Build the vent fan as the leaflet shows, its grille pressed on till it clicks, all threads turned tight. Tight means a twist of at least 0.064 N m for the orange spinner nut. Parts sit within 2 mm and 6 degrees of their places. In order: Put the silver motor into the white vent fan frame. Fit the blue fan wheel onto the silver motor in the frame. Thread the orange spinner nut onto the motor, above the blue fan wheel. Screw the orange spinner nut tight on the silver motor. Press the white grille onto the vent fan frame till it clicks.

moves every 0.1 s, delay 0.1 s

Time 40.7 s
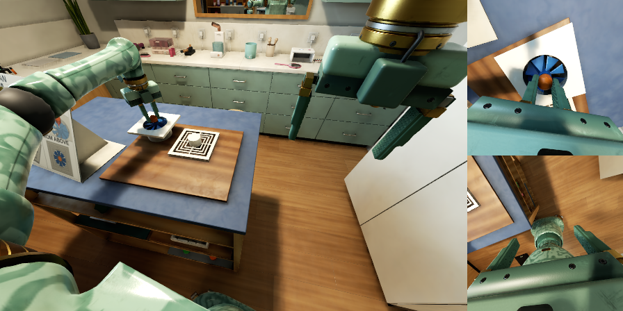C546 R537539297500600500594500466110e597493258 L418586383499600500576501565026e397537314

L499507500500550499500
L499506500500553499500
L499506499500553500500
L499506499500552500500
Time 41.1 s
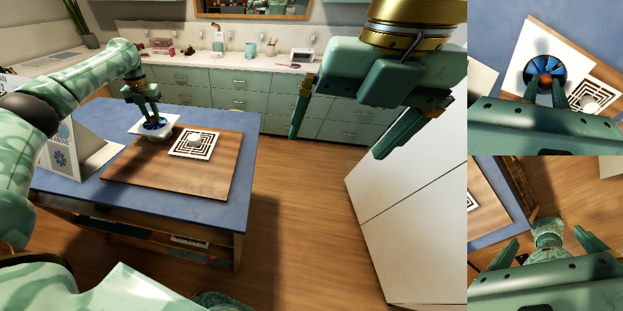C546 R537539297500600500594500466110e597493258 L418586383500600500600500497026e397539314

L499505499500552500500
L499506500500553500500
L499505500500553500500
L499505500500553500500
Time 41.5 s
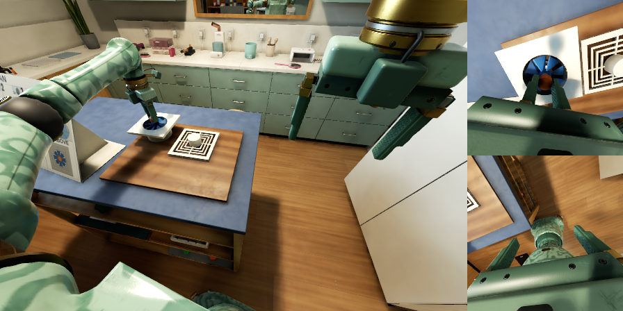C546 R537539297500600500594500466110e597493258 L418586383499600500569500428026e398541314

L499505500500553500500
L499505499501553500500
L499506499501553499500
L499506500500553500500
